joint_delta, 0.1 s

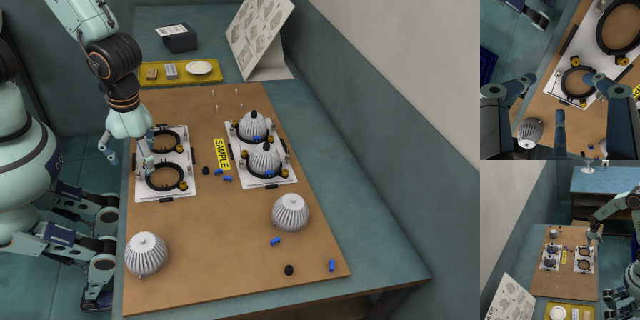R joints 34 9 126 9 38 -39, 290 -204 93, 0 0 -100, 100 -3 0, 81, tips 0 -50 146, 41 24 148, -42 25 148. Torso joints 206. Base. Camera 378 -807 637, 19 70 -69, 98 -22 4

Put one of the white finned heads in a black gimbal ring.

R520502480501521496510t500496500i506503499m495502499 B500500500
